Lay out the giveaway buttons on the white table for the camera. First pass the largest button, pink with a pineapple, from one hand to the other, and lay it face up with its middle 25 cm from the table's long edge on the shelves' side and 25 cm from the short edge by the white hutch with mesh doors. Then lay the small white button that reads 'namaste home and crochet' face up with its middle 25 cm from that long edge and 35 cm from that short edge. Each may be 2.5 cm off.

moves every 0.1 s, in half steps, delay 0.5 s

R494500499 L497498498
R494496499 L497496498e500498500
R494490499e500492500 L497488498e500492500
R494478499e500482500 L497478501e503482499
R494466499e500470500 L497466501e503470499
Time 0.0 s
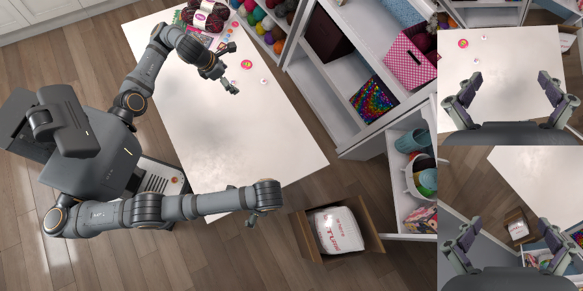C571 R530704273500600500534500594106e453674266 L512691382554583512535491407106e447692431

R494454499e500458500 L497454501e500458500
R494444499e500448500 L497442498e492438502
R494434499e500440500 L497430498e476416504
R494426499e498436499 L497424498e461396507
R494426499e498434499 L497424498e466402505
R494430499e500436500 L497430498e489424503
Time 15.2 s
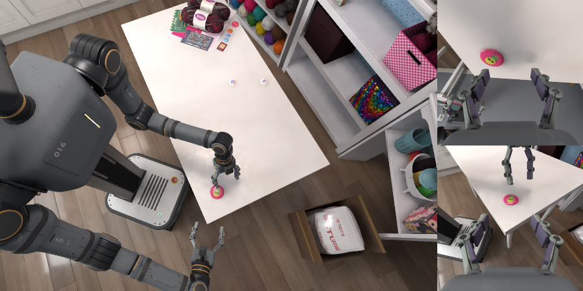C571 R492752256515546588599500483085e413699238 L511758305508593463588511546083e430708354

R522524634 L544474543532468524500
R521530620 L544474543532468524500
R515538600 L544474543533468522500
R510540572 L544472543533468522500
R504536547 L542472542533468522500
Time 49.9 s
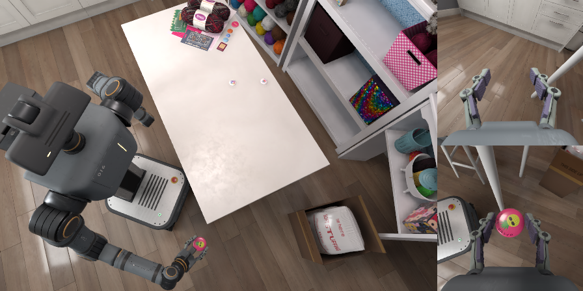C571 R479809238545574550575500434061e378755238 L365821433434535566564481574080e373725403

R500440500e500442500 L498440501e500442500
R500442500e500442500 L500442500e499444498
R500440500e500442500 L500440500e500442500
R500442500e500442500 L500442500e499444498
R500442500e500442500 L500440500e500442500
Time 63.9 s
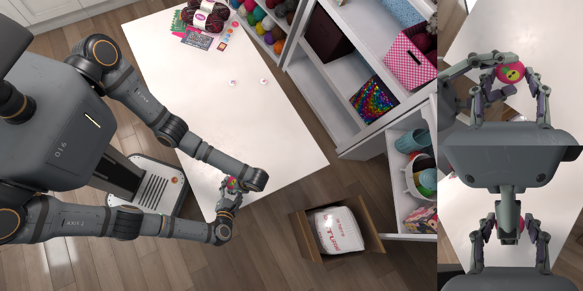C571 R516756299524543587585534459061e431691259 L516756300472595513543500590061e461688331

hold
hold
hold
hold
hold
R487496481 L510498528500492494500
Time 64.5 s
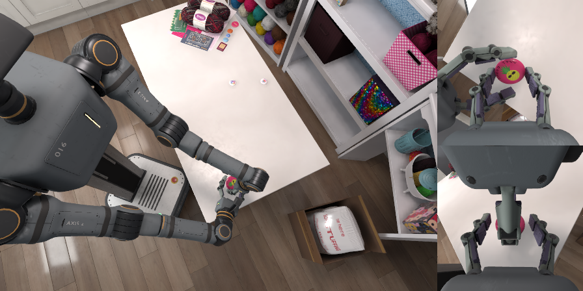C571 R516756299524543587585534459078e431691259 L517756300472595513543500590061e461688331

R477496459 L525500559498480490500
R462494431 L545502594498468482500
R454488413500500500514 L555502618499460479500
R448474404 L562502631498458477500
R447458400502500499524 L566502636497456475500
R452450407 L569502637497454475500
R456446418502498499510 L567502638497454474500
R464454436 L567502638499454473500
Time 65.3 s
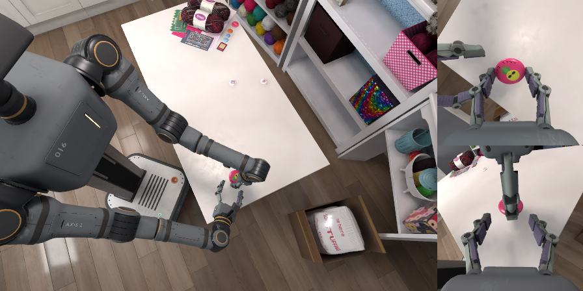C571 R512755291525544586585534459078e426696257 L522757311478597509530499595061e460693339

R475464454 L565504634499456473500
R484476474 L558516619498460477500
R491488486 L549530599498466482500
L533548567500478487500
L518558538
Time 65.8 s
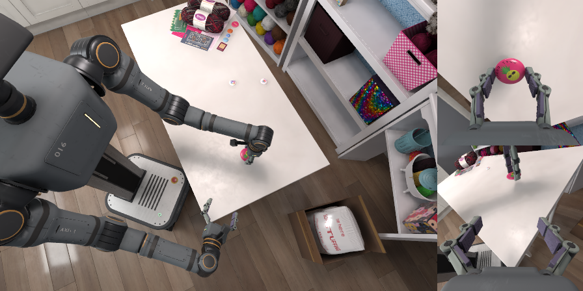C571 R504747273525544586585534459106e415701250 L535758338492600502500498600061e461696358

L505554515
L499544503501498497513
hold
L497512497
hold
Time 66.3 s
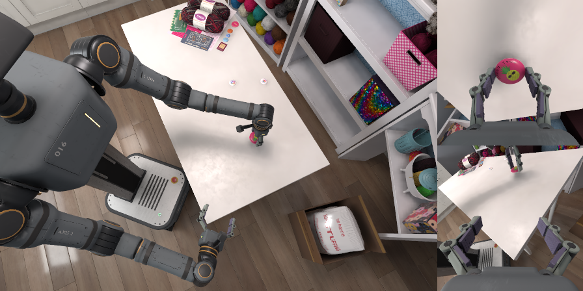C571 R502744270524543587585534459106e413702248 L545764356503600501479500598061e463694369

hold
hold
hold
hold
R497498499
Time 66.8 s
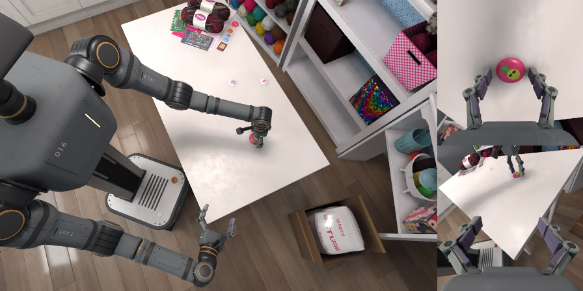C571 R502744270524543587585534459106e413702248 L545770357503600501478499597075e464694368

hold
L499496498
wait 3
R497498499
hold
L496486501
L494462506
L486448531502496495500
L474450569505490485500
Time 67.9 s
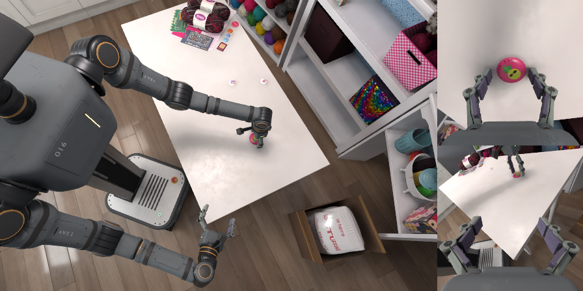C571 R502744270524543587585534459106e413702247 L545770356504600501478499598075e464694367

L461462605509484478500
L453474630511480473500
L448480640513480470500
L448484644514480469500
L446486645514480469500
L447486647514478469500
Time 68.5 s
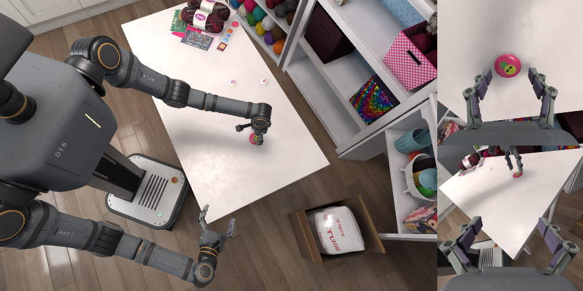C571 R502744269524543587585534460106e414702247 L543764362508600503475499597075e457697376

L446486645514478469500
L448484644514480469500
L447484642514480469500
L447484642514480469500
L449490635513480470500
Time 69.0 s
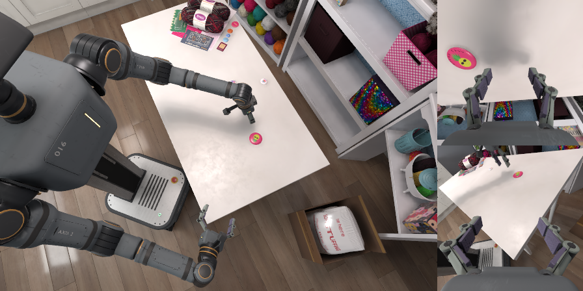C571 R502744270524543587585534460106e414701247 L534760389526595514461497592075e439693404

L455498623511482473500
L463510596509486478500
L474522565
L485524535504494492500
L491518516
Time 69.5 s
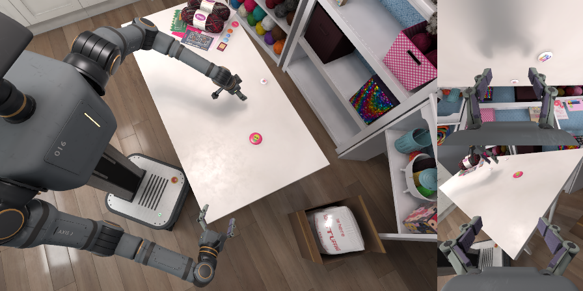C571 R502744270524543587585534460106e414701247 L524758418543586529448498585075e431669427

hold
hold
hold
hold
hold
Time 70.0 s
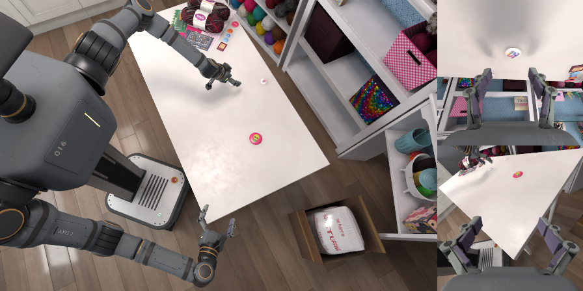C571 R502744270524543587585534459106e414701247 L518761434550579536441501581075e428665429

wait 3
L498508501500500500487
L499518503500502500477
L499528503
L499532503500502500479
L499528498500500500500
L497522499
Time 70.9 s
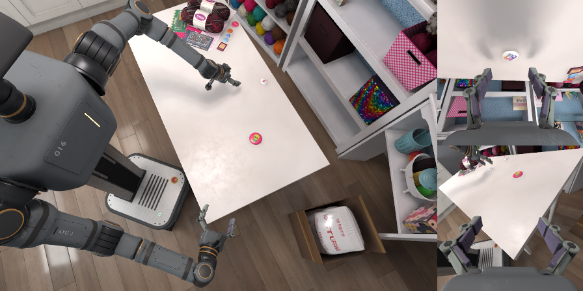C571 R502744270524543587585534459106e414701247 L518762434550579537441500580075e428667428

L497514499
hold
hold
L497498499500500500485
hold
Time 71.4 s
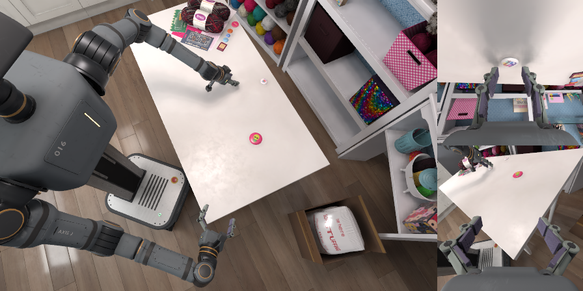C571 R502744270524543587585534459106e414701247 L518768435550579536441500581048e425675424

hold
L497496499
hold
hold
L497498499500500500495
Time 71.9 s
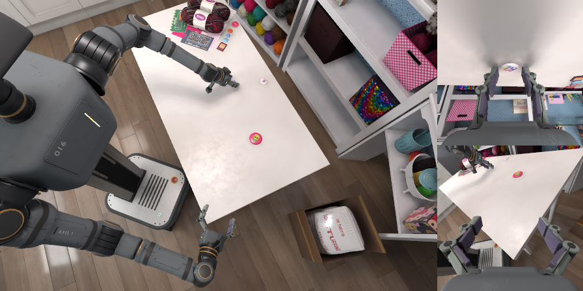C571 R502744270524543587585534459106e414701247 L518769435550579536441500581048e425676423

hold
hold
hold
L498474501
L499452496
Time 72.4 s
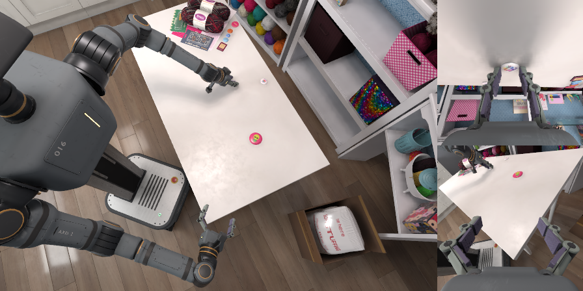C571 R502744270524543587585534459106e414701247 L518769434550579536441500581037e425676423

L504430477502502499500
L510428450500506500500
L520444414500510500500
L527464386500514500500
L533482369500514500500
L535490360500516500500
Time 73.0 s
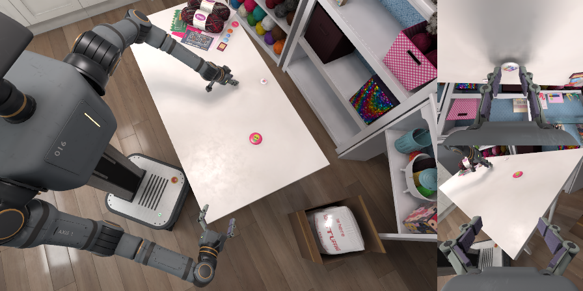C571 R502744270524543587585534459106e414701247 L519764434550579536441500581037e427670427

L536494357499516498500
L538496357499516498500
L536496357499516498500
L535500360500516500500
L531514374500514500500
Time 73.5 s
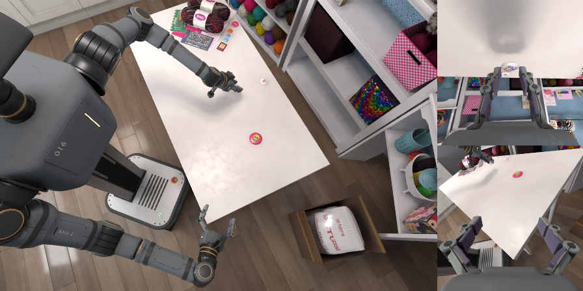C571 R502744270524543587585534459106e414701247 L524758414552579533448499585037e427676423

L526530395500512500500
L517546430
L507556461499506498500
R498498501 L501552485
L497540497499502498513
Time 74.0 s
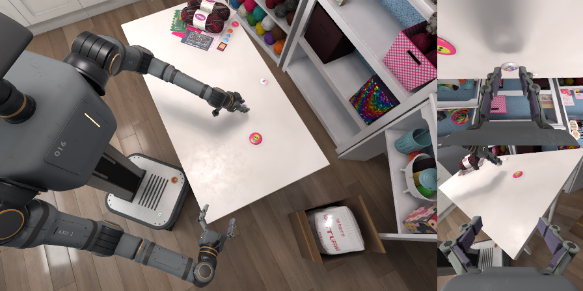C571 R502744270524543587585534459106e414701247 L531758387555579527457499590037e425697401

L496524501
hold
hold
hold
hold
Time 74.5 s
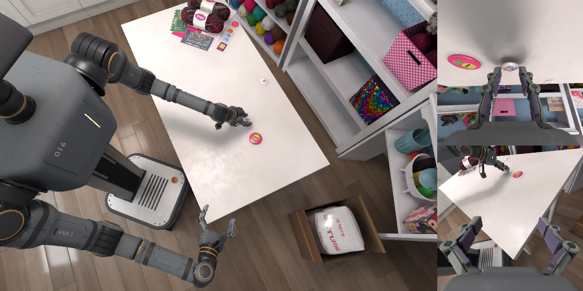C571 R502744270524543587585534459106e414701247 L534768378557579525460500592037e426704388

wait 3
L498498501
hold
hold
L498478501
L496458499500500500515
L492438496
L487430494500500500531
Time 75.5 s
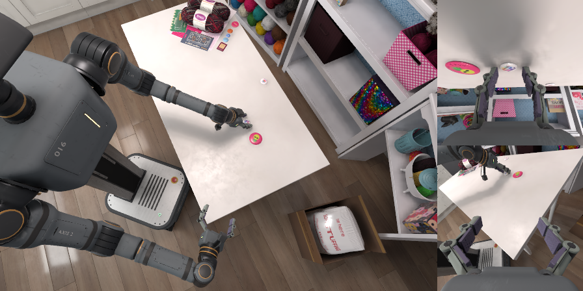C571 R502744270524543587585534459106e414701247 L534769379557579525460500592050e426704388

L485424493
L482424492500500500540
L480422492
L480424492500500500524
L483434493
L487446494
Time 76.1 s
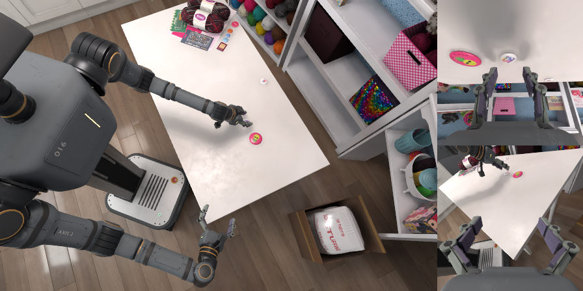C571 R502744270524543587585534460106e414701247 L533761378557579525460500592062e425702393

L490466497
hold
hold
L497496499
hold
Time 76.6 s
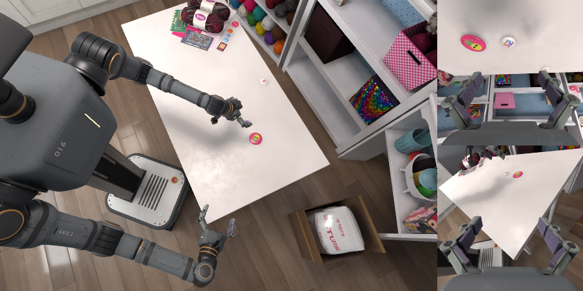C571 R502744270524543587585534460106e414701247 L529747377557579525461500592106e424699399

hold
hold
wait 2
L499496498
hold
hold
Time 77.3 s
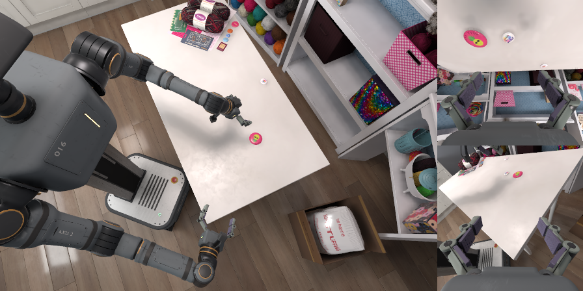C571 R502744270524543587585534459106e414701247 L529744377557579525460500592106e424698400

L497498499
hold
hold
hold
hold
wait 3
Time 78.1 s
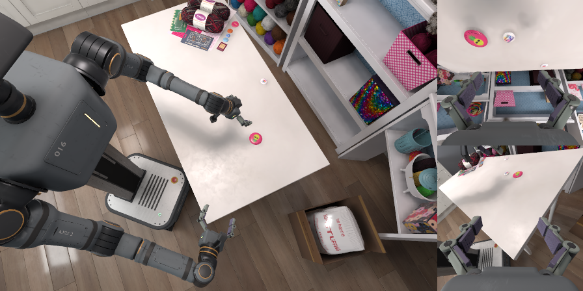C571 R502744270524543587585534459106e414701247 L529744376557579525460500592106e424698400

hold
hold
hold
hold
hold
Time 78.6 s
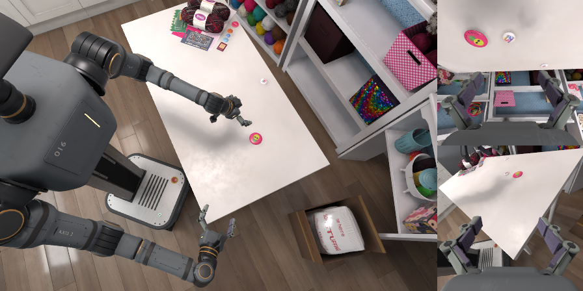C571 R502744270524543587585534459106e414701247 L529744376557579525460500592106e424698400

done
